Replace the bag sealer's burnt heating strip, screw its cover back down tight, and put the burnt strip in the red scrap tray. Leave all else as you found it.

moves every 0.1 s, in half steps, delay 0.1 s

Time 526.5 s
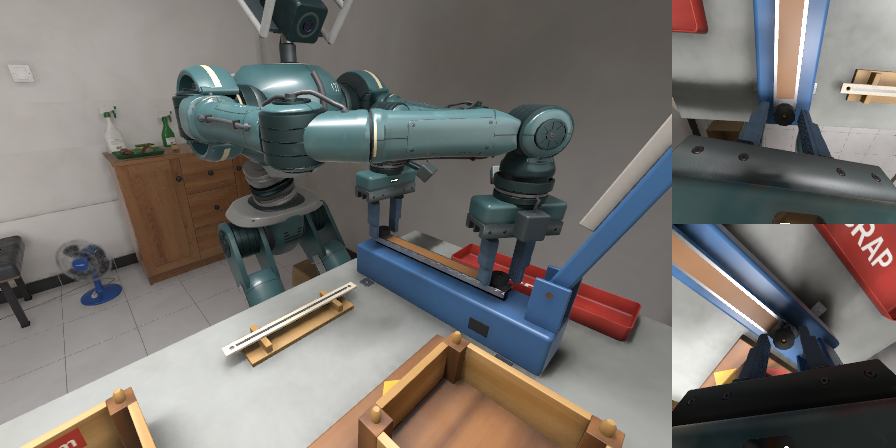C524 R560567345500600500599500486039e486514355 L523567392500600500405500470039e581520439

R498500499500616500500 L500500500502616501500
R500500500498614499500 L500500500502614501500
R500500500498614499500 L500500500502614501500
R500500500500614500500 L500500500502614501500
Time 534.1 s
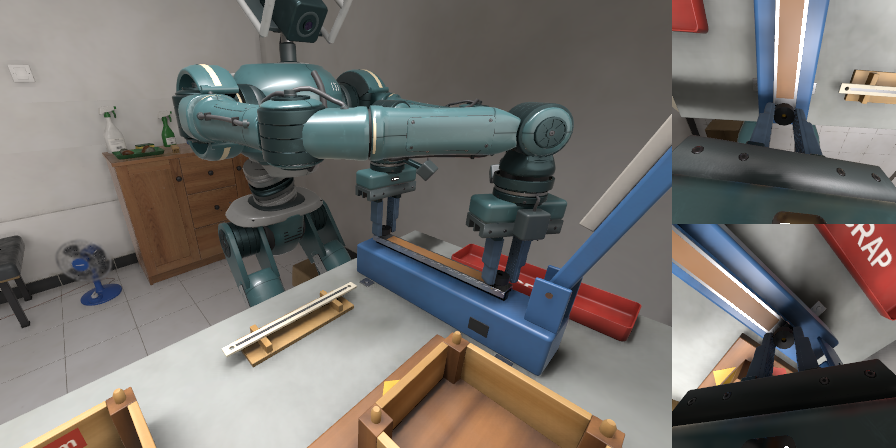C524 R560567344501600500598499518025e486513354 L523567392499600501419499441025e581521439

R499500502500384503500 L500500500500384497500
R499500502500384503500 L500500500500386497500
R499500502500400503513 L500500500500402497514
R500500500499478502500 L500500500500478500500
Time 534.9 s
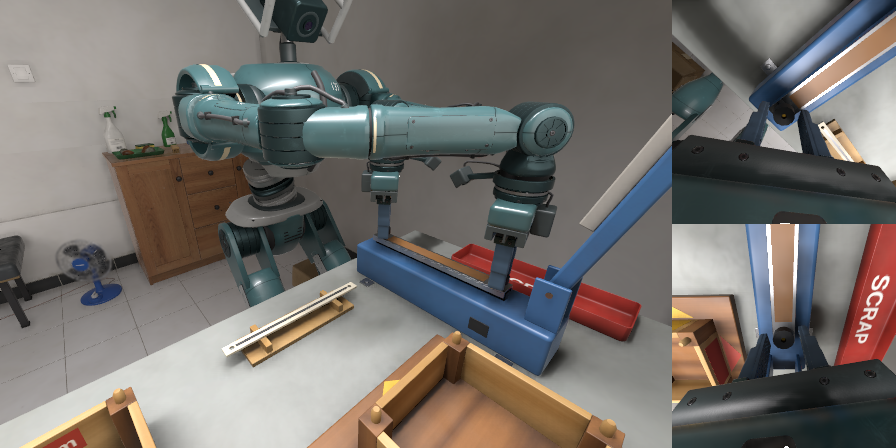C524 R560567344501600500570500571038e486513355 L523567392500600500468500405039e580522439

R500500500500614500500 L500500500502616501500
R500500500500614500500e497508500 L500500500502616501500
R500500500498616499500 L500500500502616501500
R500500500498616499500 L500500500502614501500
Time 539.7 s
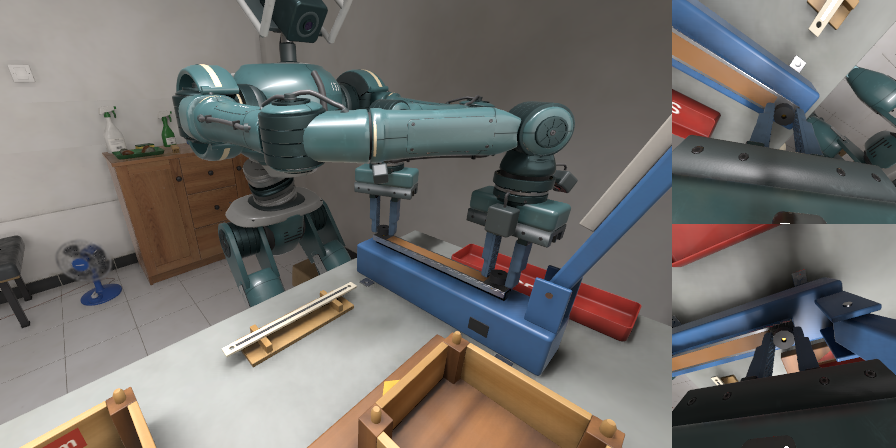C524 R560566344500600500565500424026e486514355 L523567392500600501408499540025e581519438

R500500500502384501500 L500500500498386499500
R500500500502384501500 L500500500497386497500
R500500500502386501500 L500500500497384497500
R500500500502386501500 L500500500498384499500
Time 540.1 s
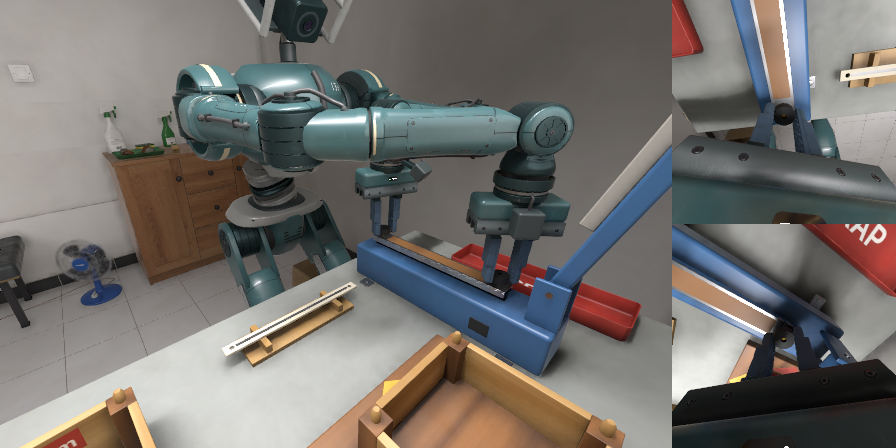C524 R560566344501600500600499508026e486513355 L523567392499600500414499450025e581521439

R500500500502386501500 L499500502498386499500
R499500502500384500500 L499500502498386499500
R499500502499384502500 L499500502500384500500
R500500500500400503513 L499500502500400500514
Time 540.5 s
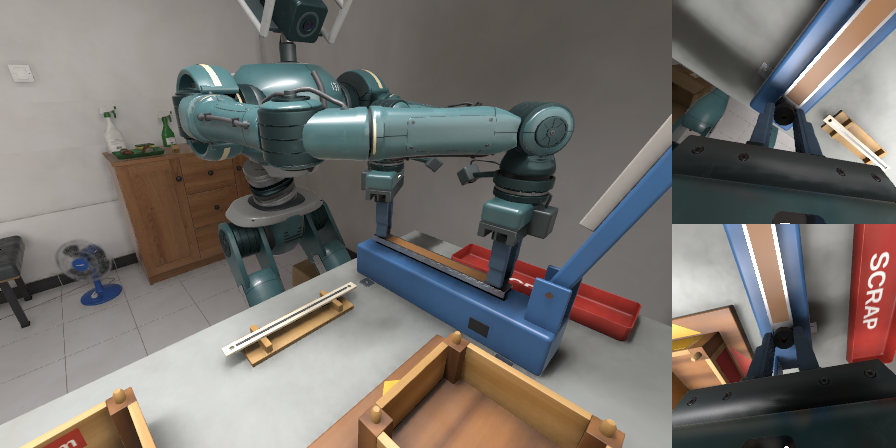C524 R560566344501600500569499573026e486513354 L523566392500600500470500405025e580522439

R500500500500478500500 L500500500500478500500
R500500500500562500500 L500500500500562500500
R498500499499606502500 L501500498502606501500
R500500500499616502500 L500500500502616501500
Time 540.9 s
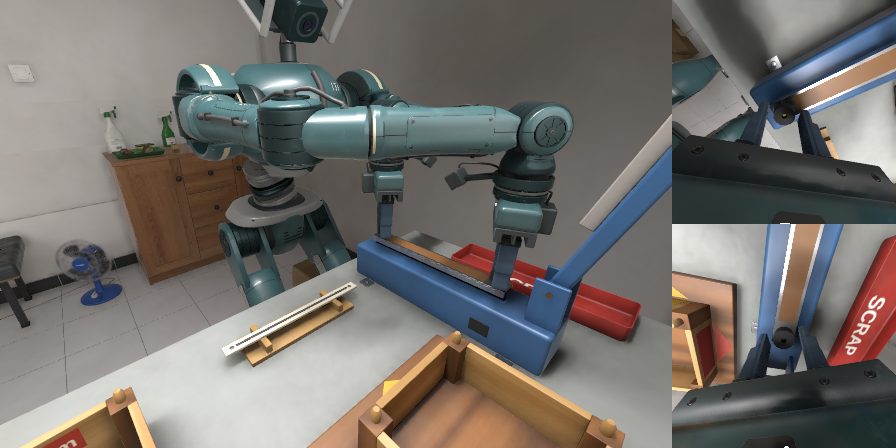C524 R560566344501600500553499585039e486513354 L523567392500600500489500401039e580522439

R500500500498616499500 L500500500502614501500
R500500500498616499500 L500500500500614500500
R500500500500614500500 L500500500500614500500
R502500501500614500500 L502500501502614501500
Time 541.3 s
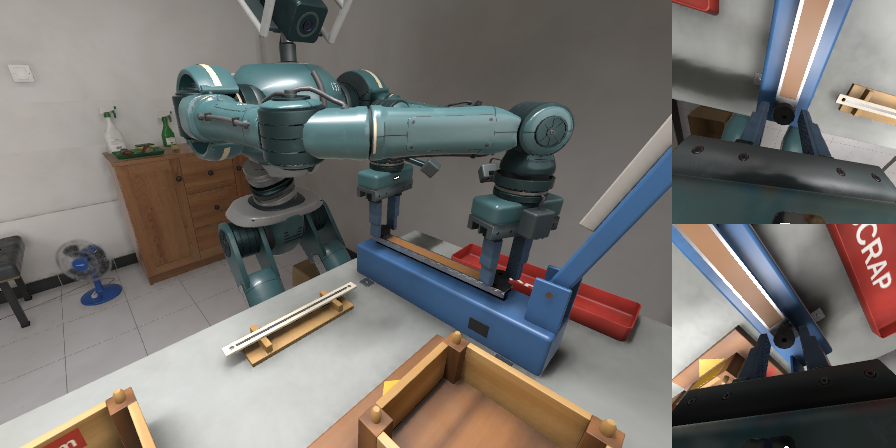C524 R560566344500600500600500506039e486513355 L523567392500600500413500451039e581520439

R499500502498614499500 L500500500503614500500
R500500500498614499500 L500500500500616500500
R500500500500616500500 L500500500502616501500
R500500500500614500500 L501500498502614501500
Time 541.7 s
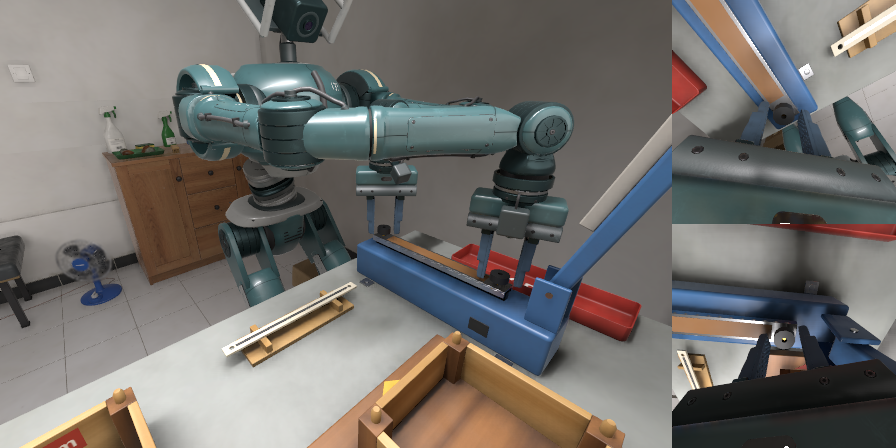C524 R560566344500600500571500430039e487513355 L523567392500600500405500532039e581519439

R500500500498614499500 L500500500502614501500
R498500499498600499474 L500500500500600500473
R500500500500522500500 L500500500500522500500
R500500500500438500500 L500500500500438500500
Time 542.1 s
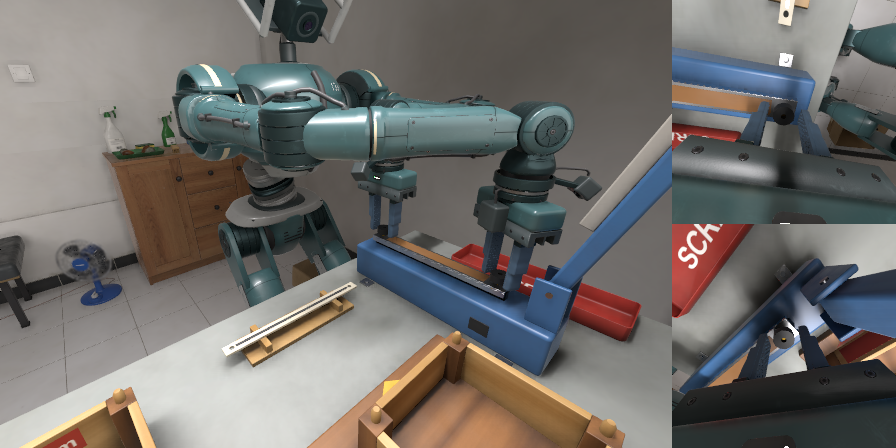C524 R560566344500600500507500400033e486513355 L523567392500600500450500587035e581518439

R500500500500394500500 L500500500500394500500
R500500500502384501500 L500500500498386499500
R500500500502384501500 L500500500498384499500
R500500500500386500500 L500500500498384499500
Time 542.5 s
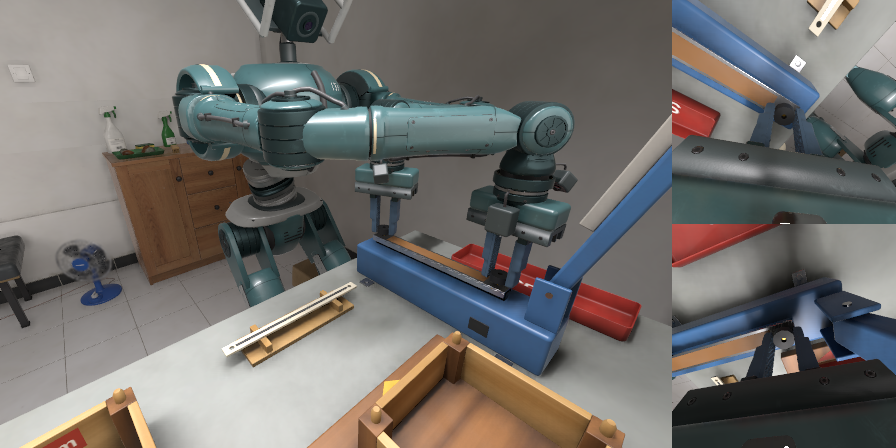C524 R560566344500600500565500424026e486513355 L523567392500600501408499540025e581519439

R500500500500384500500 L500500500498384499500
R500500500502384501500 L500500500498386499500
R500500500502384501500 L500500500497384497500
R500500500502384501500 L500500500498384496500
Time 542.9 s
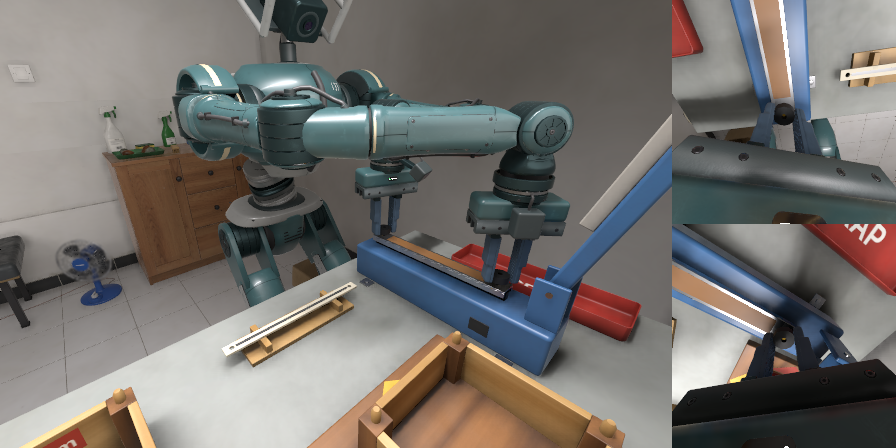C524 R560566344501600500600499497025e486513354 L523566392499600501409499459025e581520439

R500500500502384501500 L500500500500384497500
R500500500500386503500 L500500500498384499500
R500500500499386502500 L500500500498386499500e498502499
R500500500500392500500 L500500500498392499500
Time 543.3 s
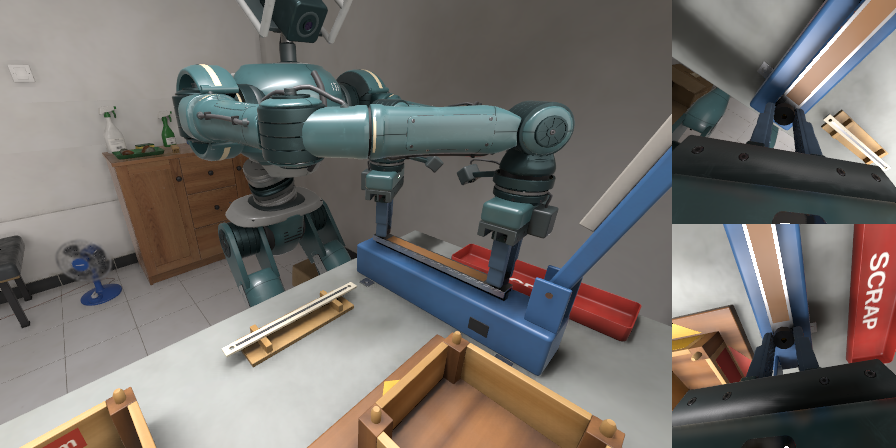C524 R560566344501600500569499572026e486513355 L523566392499600500470500405025e580522439

R500500500499432502500 L500500500498432499500
R500500500499474502500 L500500500500474500500
hold
hold
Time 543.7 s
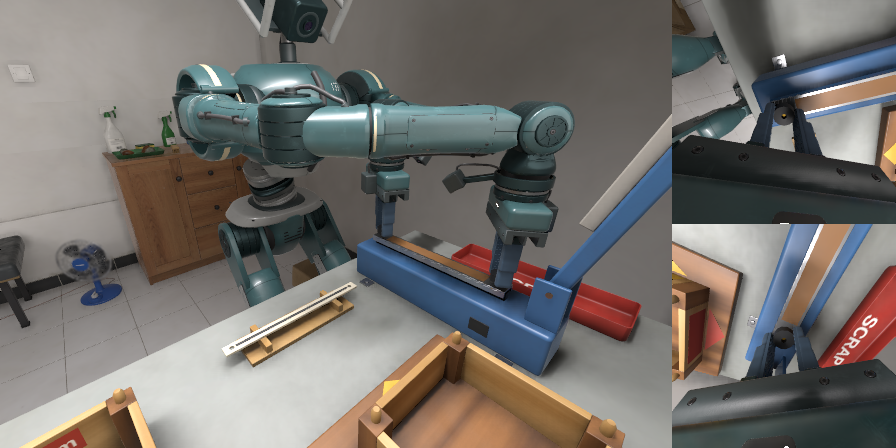C524 R560566344501600500525500597025e486512355 L523566392499600500520501402025e580522439

R500500500500546500513 L500500500500546500514
R500500500500592500500 L500500500500592500500
R500500500500612500500 L500500500500612500500
R499500502499616502500 L500500500502616501500
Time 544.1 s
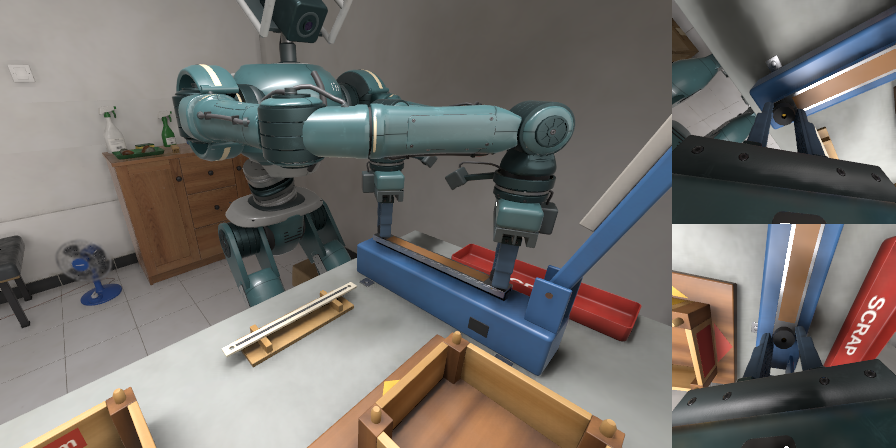C524 R560566344501600500562499578038e486512355 L523566392500600500478500402038e581521439

R499500502499614502500 L500500500503614500500
R500500500498616499500e498508499 L500500500502616501500
R500500500498616499500 L500500500502616501500
R500500500500614500500 L502500501502614501500
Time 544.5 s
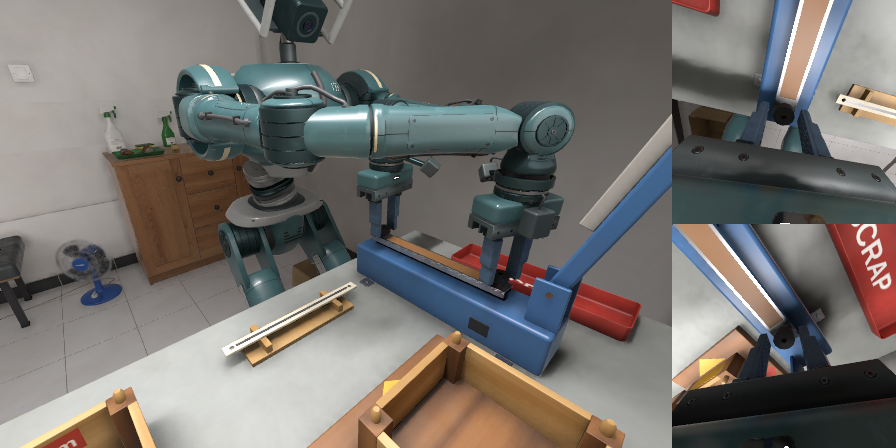C524 R560566345500600500599500516038e486513355 L523566392500600501418500442039e581520438

R500500500500614500500 L500498500500614500500
R500500500498614499500 L500500500500614500500
R500500500498616499500 L500500500502616501500
R500500500500616500500 L500500500502616501500
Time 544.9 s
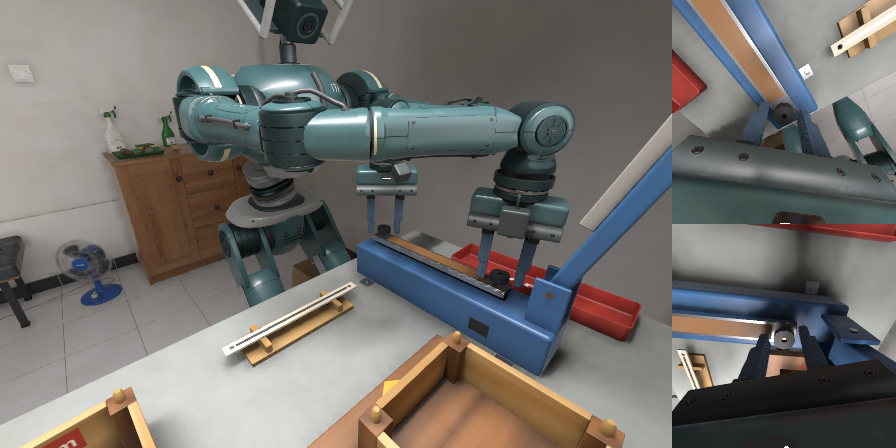C524 R560566345500600500578500438038e486514355 L523566392500600500402500521039e581519439

R500500500500614500500 L500500500502614501500
R500500500498598499474 L500500500502598501474
R500500500498522499500 L500500500500522500500
R500500500500438500500 L500500500498438499500
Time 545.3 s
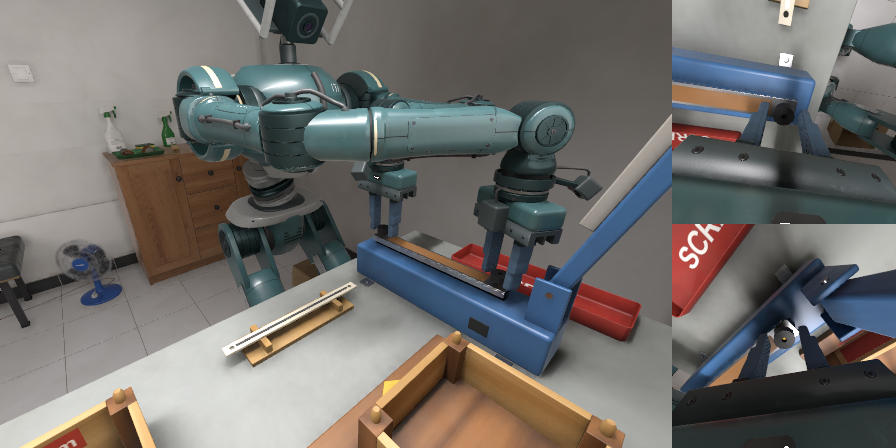C524 R560566345500600500510500401035e486514355 L523566392500600501447499585037e581518439

R500500500502394501500 L500500500498394499500
R500500500502384501500 L500500500498384499500
R500500500502386501500 L500500500498386499500
R500500500502384501500 L500500500498386499500
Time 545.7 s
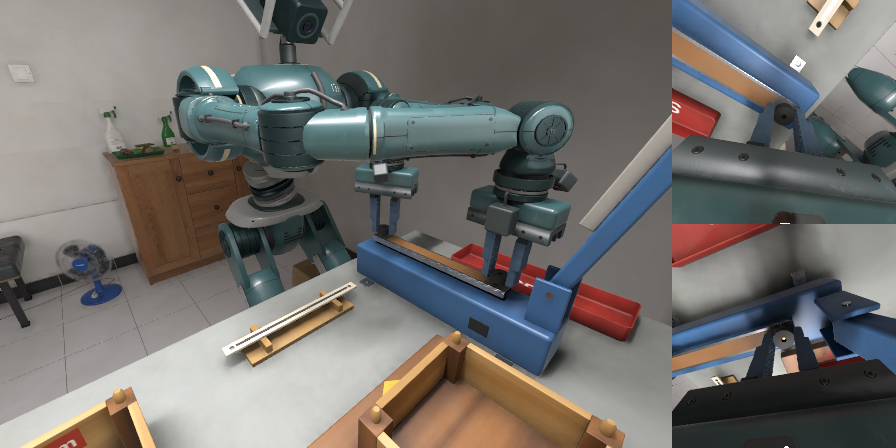C524 R560566344501600499565499424026e486513355 L523566392500600501408499540025e581519438

R500500500502386501500 L500500500498386499500
R500500500502384501500 L500500500497384497500
R500500500500384503500 L500500500497384497500
R499500502500386503500 L500500500500386497500
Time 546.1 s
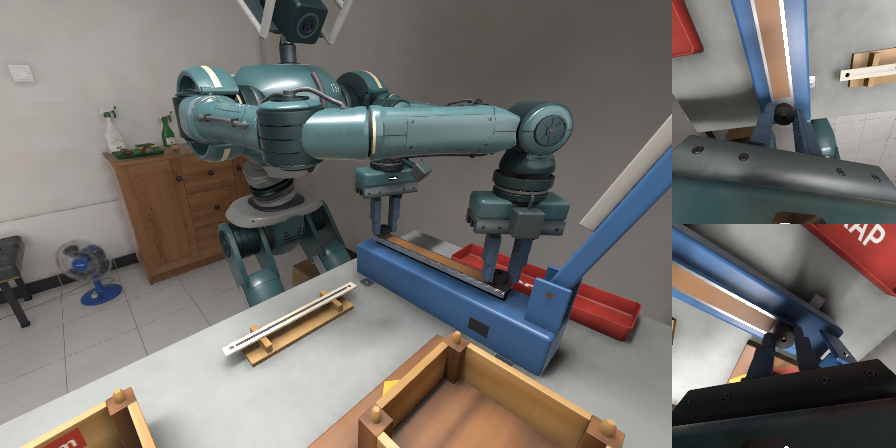C524 R560566344501600500600499508026e486513354 L523566392499600500414499450025e581520439

R499500502500384503500 L500500500498384499500
R499500502500386503500 L500500500498386499500
R499500502500384503500 L500500500498384499500
R499500502500400503513 L500500500498400499514
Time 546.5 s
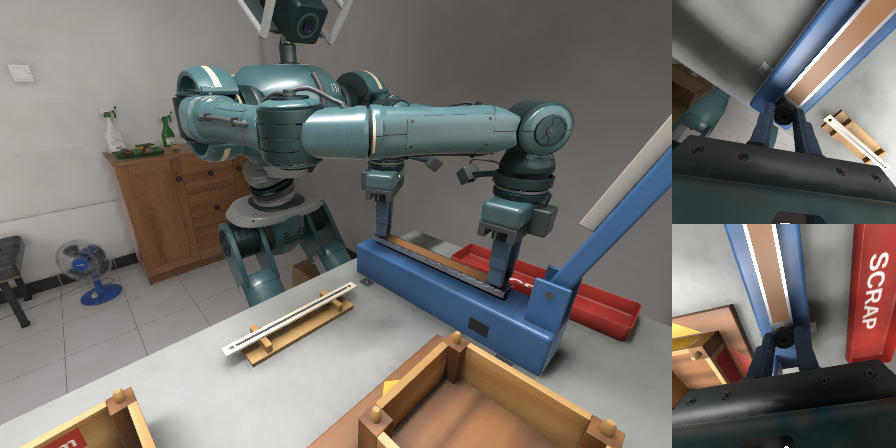C524 R560566344501600500569499573026e486513354 L523566392499600500470500405025e581522439

R500500500499478502500 L500500500501478498500
R500500500499562502500 L500500500500562500500
R498500499500606500500 L500500500500606500500
R500500500500616500500 L502500501500614500500
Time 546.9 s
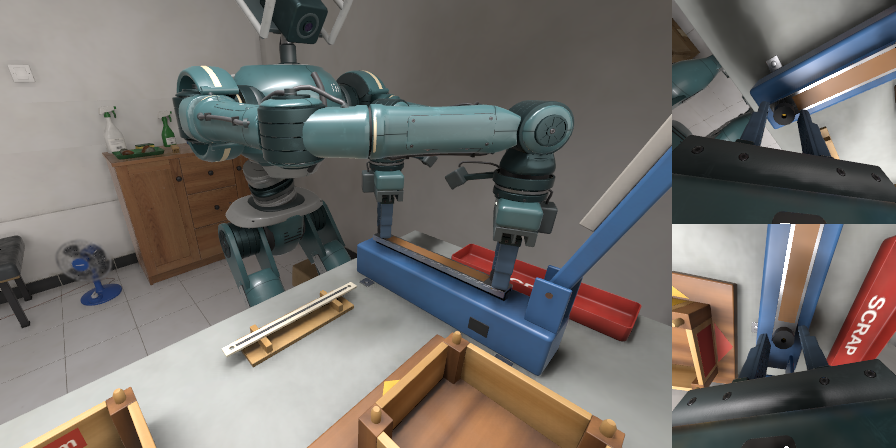C524 R560566345500600500562500579039e486513355 L523566392500600500479500402039e580522439

R500500500500616500500 L500500500502616501500
R500500500500616500500 L500500500502616501500
R500500500498616499500 L500500500502616501500
R500500500498616499500 L500500500500616500500
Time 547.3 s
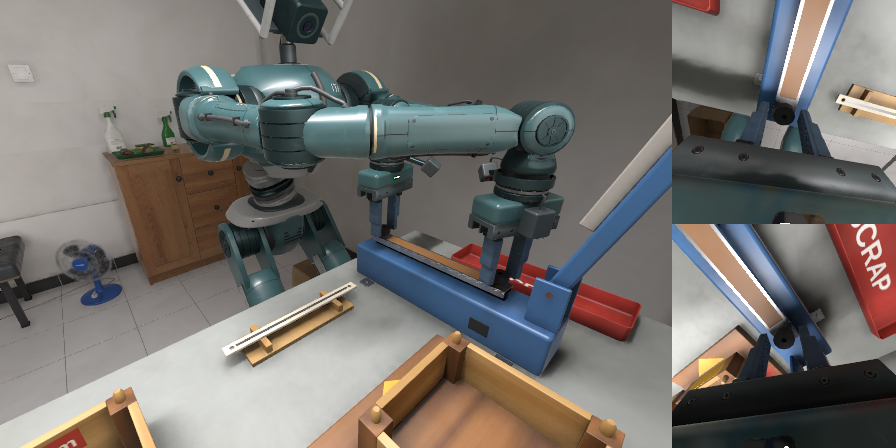C524 R560566345500600500599500517039e486513355 L523566392499600500419500442039e581520439

R500500500500614500500 L500500500500614500500
R500500500500614500500 L500500500502614501500
R500500500498614499500 L500500500503616500500
R500500500498614499500 L500500500500614500500
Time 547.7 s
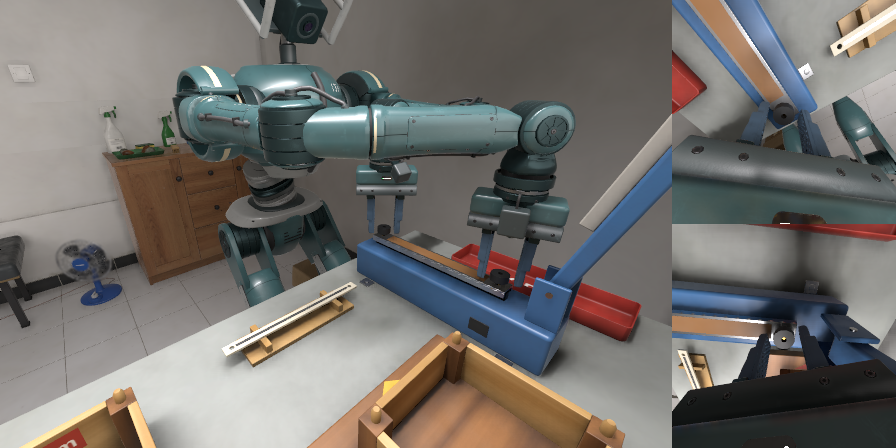C524 R560566344500600500578500438039e486513355 L523566392499600500402499522039e581519439

R500500500500614500500e499508502 L500500500502614501500
R500500500500602500474 L501500498502600501474
R500502500500524500500 L500500500500524500500
R500500500500438500500 L500500500498438499500
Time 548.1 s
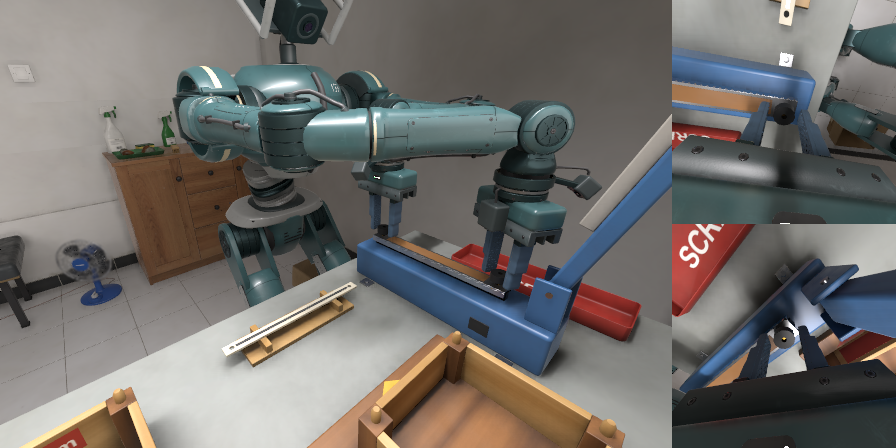C524 R560566345500600500510500401033e486514355 L523566392500600500447499585039e581518439

R500500500500394500500 L500500500498394499500
R500500500500384500500 L500500500500384500500
R500500500502384501500 L500500500498384499500
R500500500502384501500 L500500500498384499500
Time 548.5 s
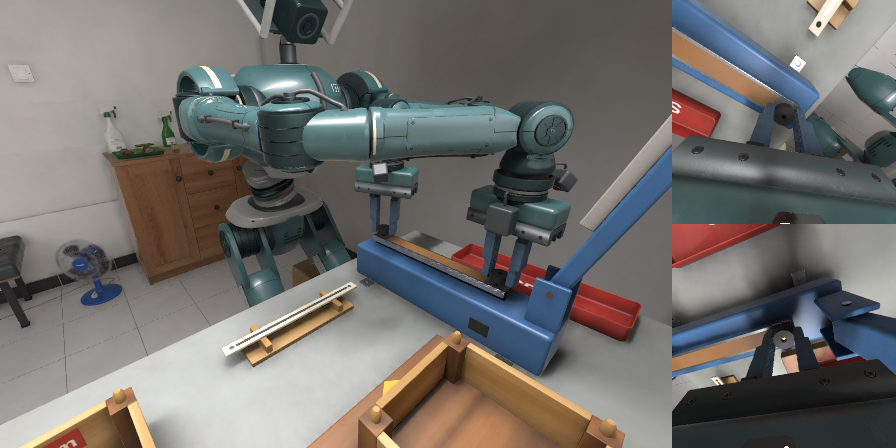C524 R560566344501600500565499424026e486514354 L523566392500600501408499540025e581519439

R500500500502384501500 L500498500498384499500
R500498500502386501500 L500498500498386499500
R500498500502386501500 L500498500498386499500
R499498502500386500500 L500496500498386499500
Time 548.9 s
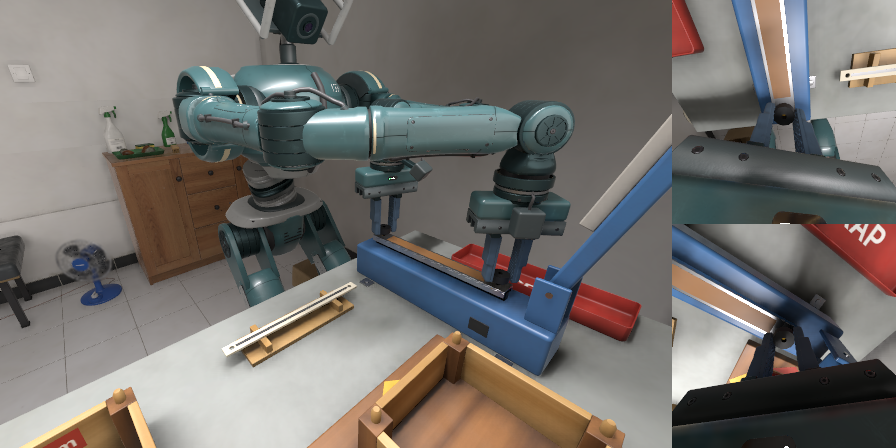C524 R560566344500600500600500498026e486513355 L523566392499600501409499458025e581520439

R499498502500384500500 L500496500498384499500
R500496500500384500500 L500498500498384499500
R500496500502386501500 L500498500498386499500
R500498500500394500500 L499498502498394499500
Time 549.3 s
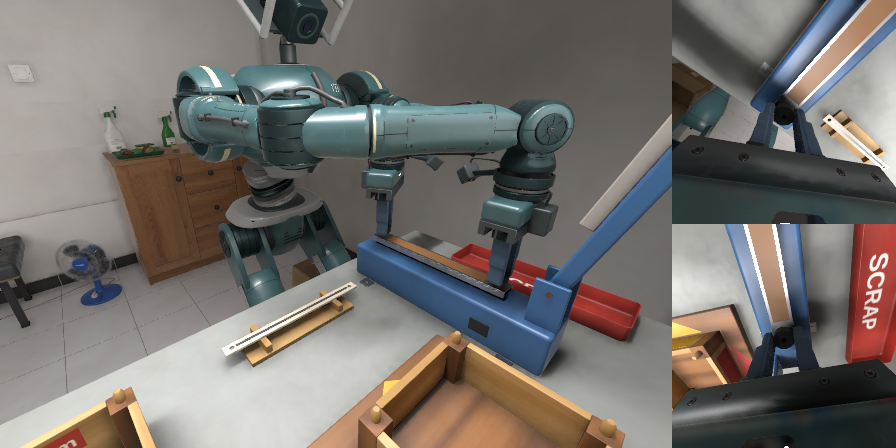C524 R560566344501600500569500573026e486513354 L523566392499600500470500405025e581521439

R500500500500432500500 L499500502500432500500
L500500500
R500500500499496502500
L500500500500500500500
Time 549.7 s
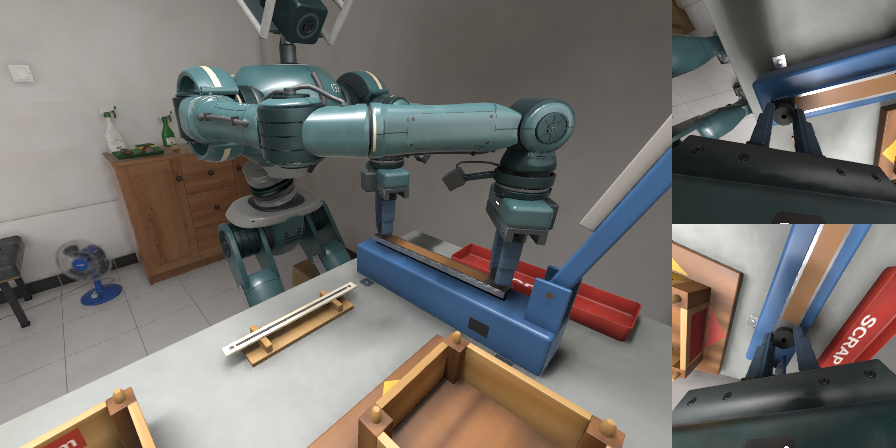C524 R560565344501600500524500597026e486512354 L523565392500600500520500402025e580522439

R500500500500500500500
R500496500 L500498500
R500484500 L500484500
R494470500 L505470504
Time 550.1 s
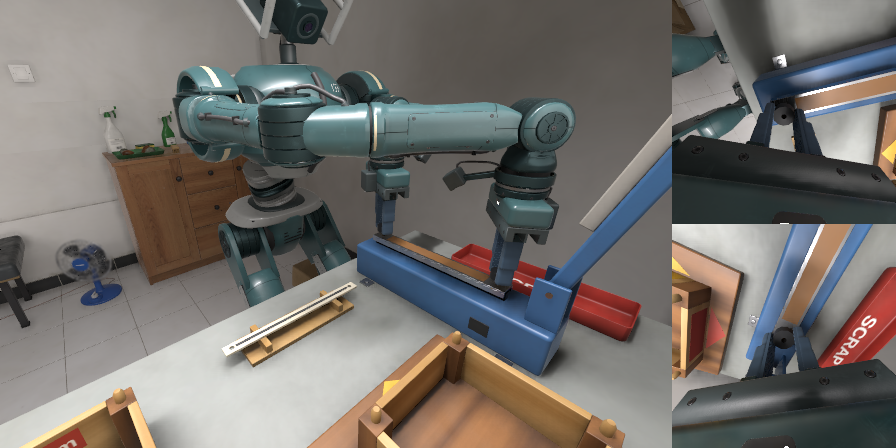C524 R560565344500600500524500597026e486512355 L523565392500600500521500402025e580522439

R466478500 L534476522e528466532
R432496499 L568492543e549460566
R415518500 L585512555
R415532500 L585526558
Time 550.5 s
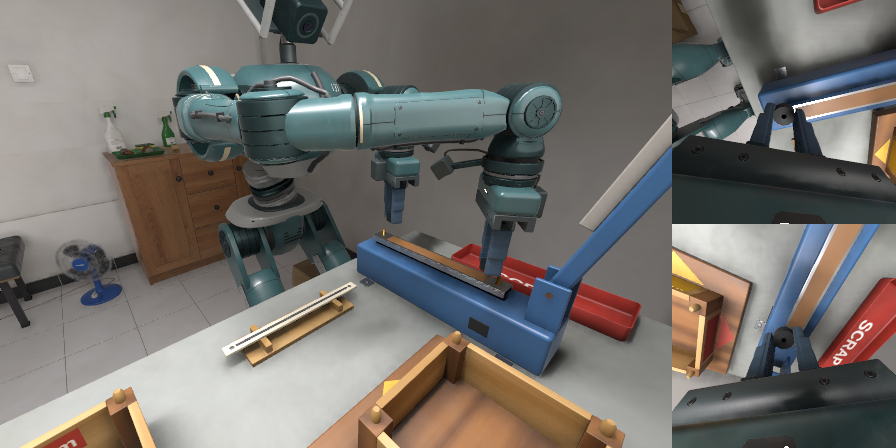C524 R553561344501600499524501597026e479511348 L530561396500600500520500402025e586516445

R418542500 L583538556503498500500
R422552501 L582548555
R429560502502500501500 L576558553
R438566502 L570566547
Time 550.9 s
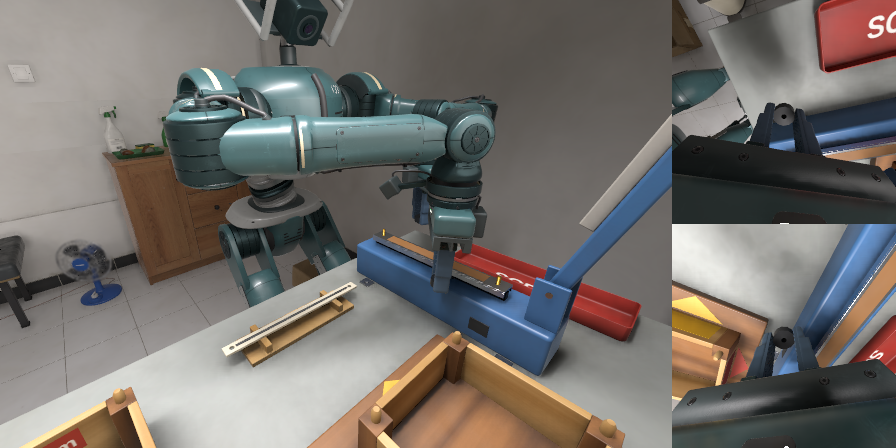C524 R536569345501600499524501597026e462516339 L548569408500600500521501402025e595519466

R451576502503500500500 L557578538
R469578502 L540584527
R483564501 L522568517
R497538500 L508540507
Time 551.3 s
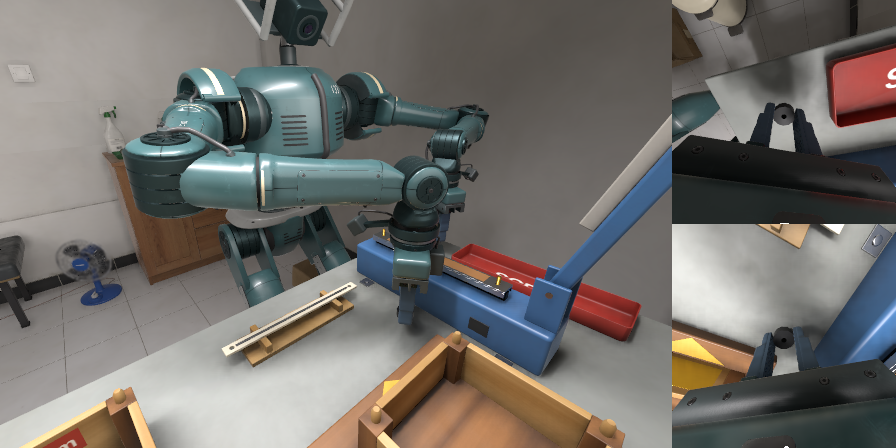C524 R525585345501600500524499597026e452523337 L560585416500600501521501402025e597526481

R500516500 L500516500
hold
hold
R500502500502498501518 L500502500500500500519
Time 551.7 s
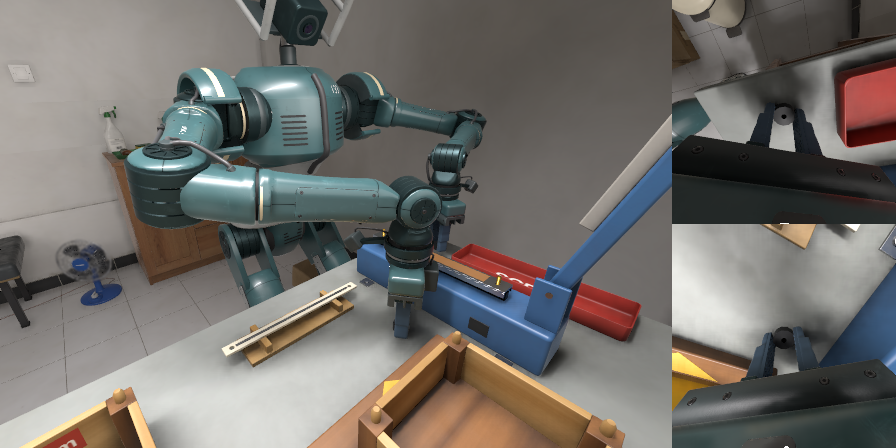C524 R525590345501600500524500597026e452525337 L561590417500600500522500402025e596528482

hold
R500502500500500500500
hold
hold
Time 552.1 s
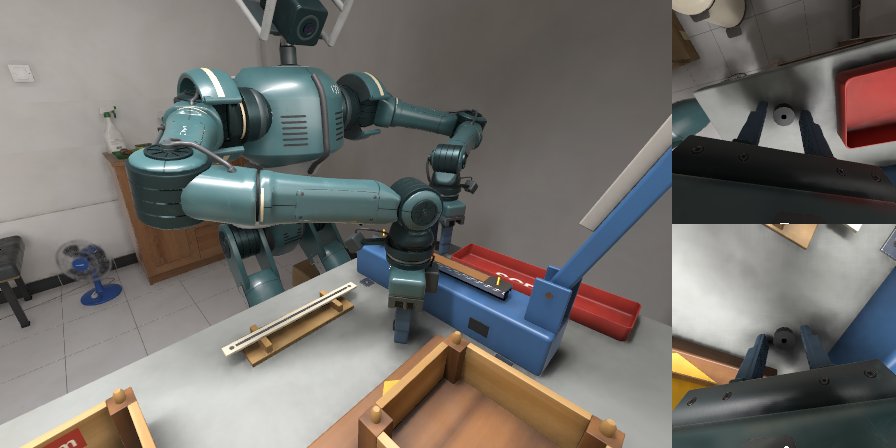C524 R525590345501600500524499597044e452525337 L561590417500600500521500402044e596528482

hold
R500488500 L500488500
R500470500 L500470497
R497452497500508500500 L500456494495508496500
R494442492500522500500 L498450487489518491500
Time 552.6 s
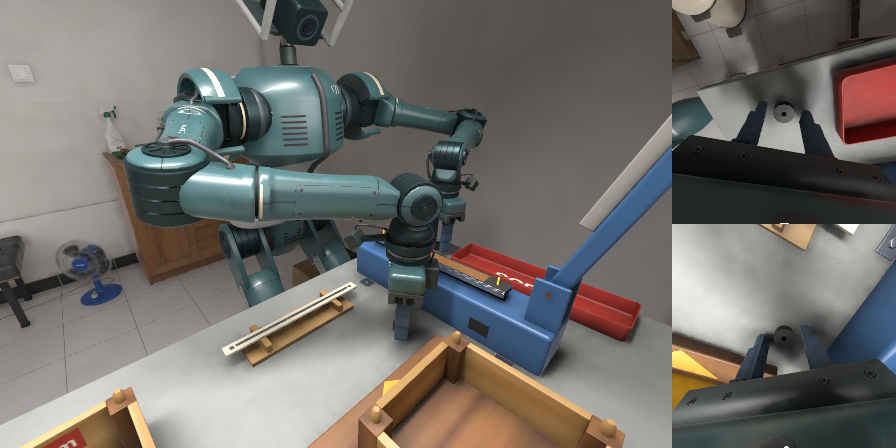C524 R525586345501600500524499597044e451523337 L561586416500600500521500402044e597526482

R485440487499530502497 L496452478486526485500
R476442479499534502500 L492456467485530484500
R468450473500534500500 L488462458486530483503
R461456466500534500500 L484466454487530481500
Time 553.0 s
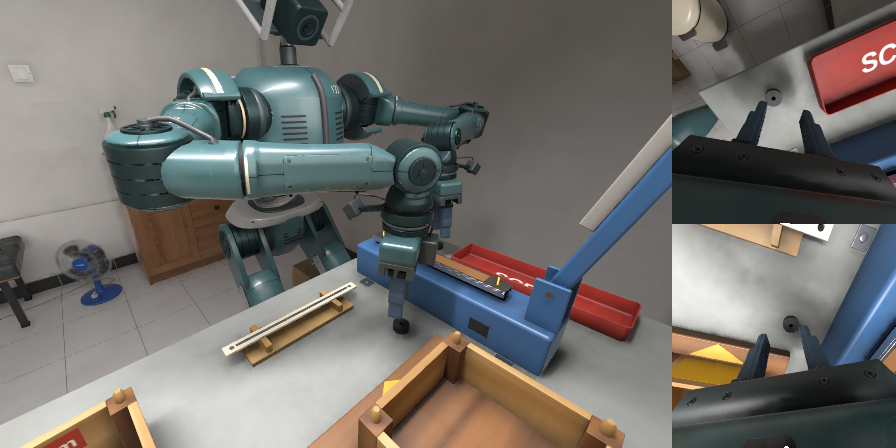C524 R521574342501600500545500589041e446518335 L560576411510599489501489401045e597522478

R456462465502534501500 L484470452487530481500
R456466462500534500500 L485472450487528481500
R465478470500550500500 L482476447489528480500
R483490486500582500500 L481478446490528478500e489482448
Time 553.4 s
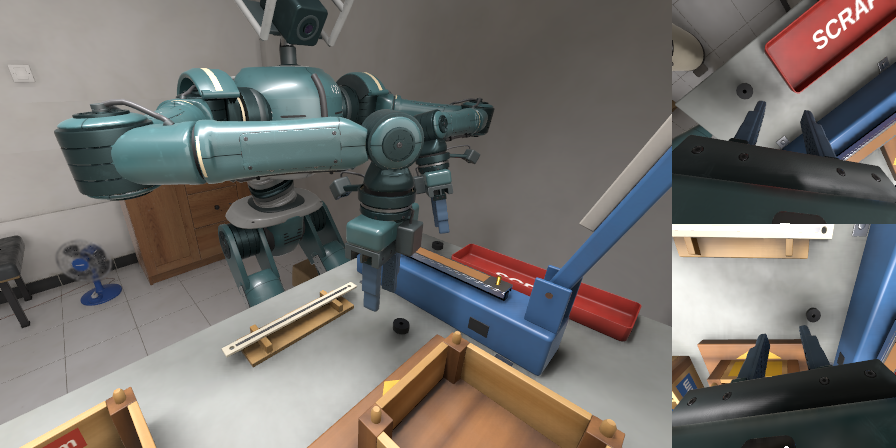C524 R513567335501600500564499577041e439515334 L557571402519596478481482404047e596520471

R495498496499604502500 L482480447488528477500e485478447
R500500500499614502500e504498501 L485480447490528475500e484480449
R500500500500614500500 L482482447493526475503
R501498498500616500500 L482480445493526475500
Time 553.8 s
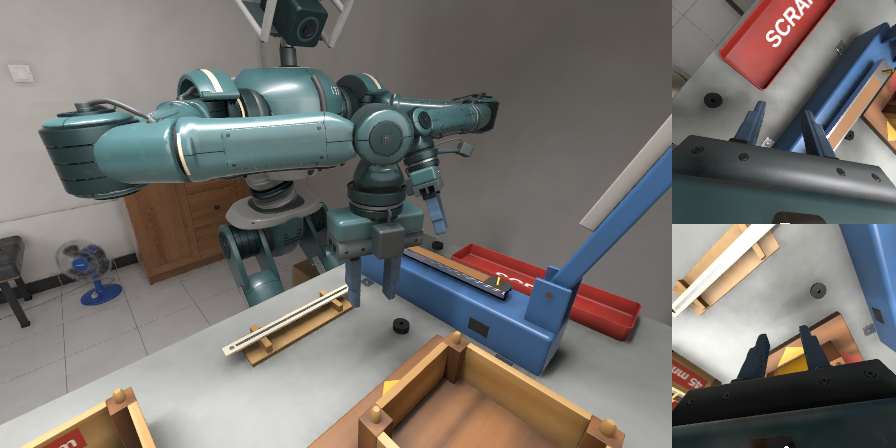C524 R511565334500600500600500509041e437514334 L552566390530589465456480412049e592516457

R500504500500616500500 L482484447493526475500
R502500501499614502500 L484484449492524472500
R500500500499614502500 L482486450492524472500
R500500500500616500500 L481486449494524471500
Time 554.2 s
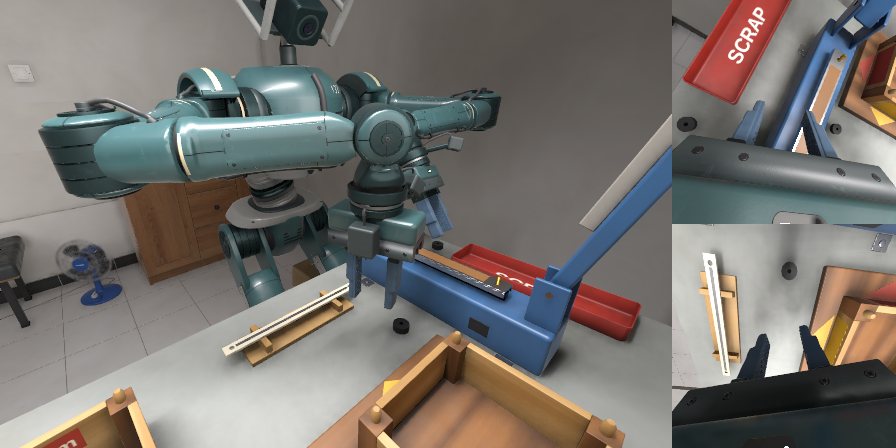C524 R511565334500600500580500440041e437515334 L549563380538581455440485422050e588514449

R500502500500616500500e500496500 L482486447496522470500
R500500500500614500500 L482486447496522470500
R500500500499616502500 L484490457496516478500
R500500500499616502500 L491496479499508489500
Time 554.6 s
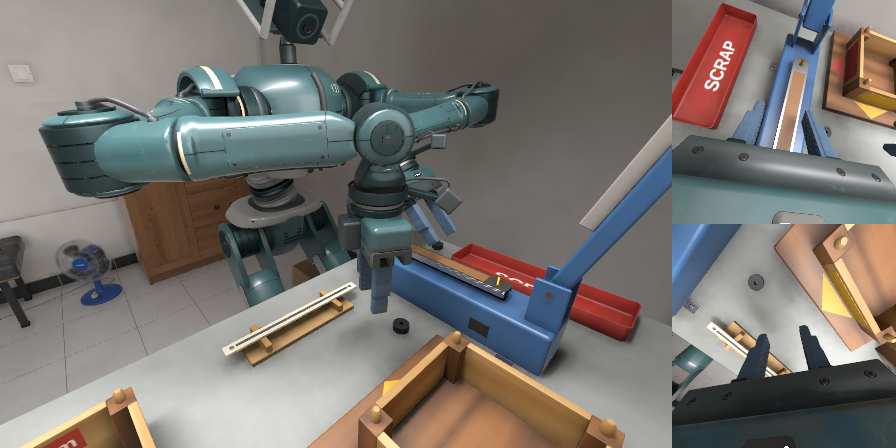C524 R511565334500600501509500400041e437515334 L545560369546570446425497434050e582510439

R500500500500590500500 L498498496500502497500
R500500500500544500500
hold
hold
